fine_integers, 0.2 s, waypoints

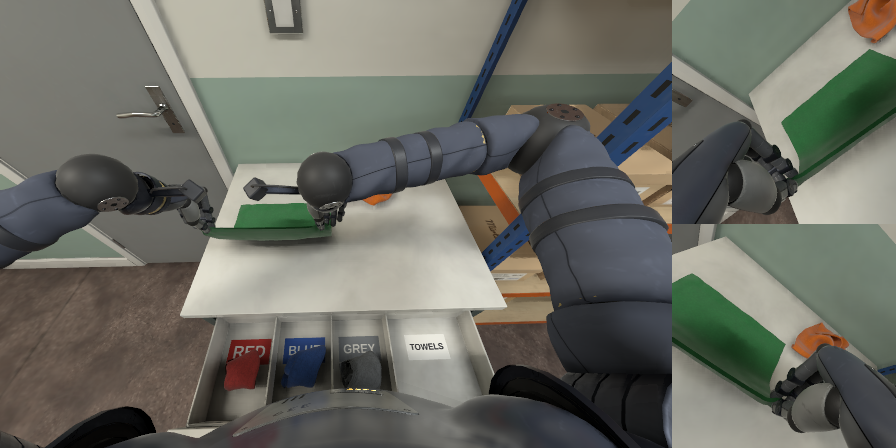R 441 0 952, -8 1 -100, 100 -5 -8, 0, tips 14 42 124, 22 53 126, 3 50 126, -13 47 122, -28 49 109. L 458 255 953, -8 1 -100, -99 11 8, 0, tips 15 -38 124, 21 -50 126, 4 -50 125, -13 -47 121, -28 -49 110. Base. Head -5 52. Camera 125 -6 1352, 61 -5 -79, -9 -100 0
44149,-18,95242,-22331,-21223,787,0,1448,4231,12422,2206,5286,12641,289,5017,12612,-1266,4704,12190,-2769,4908,10947,45767,25475,95347,20628,-23016,-975,0,1470,-3848,12404,2130,-5031,12565,423,-4982,12464,-1279,-4728,12145,-2759,-4879,10951,0,0,0,-875,9069

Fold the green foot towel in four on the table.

41949,103,94223,-22368,-21276,745,0,1974,7849,10427,1881,2961,11526,491,3816,11978,-1265,4750,12155,-2761,4904,10947,43542,25619,94304,20679,-23124,-798,0,1978,-7399,10505,1853,-2764,11408,498,-4126,11969,-1279,-4722,12146,-2760,-4956,10947,-3,0,-3,-860,9070
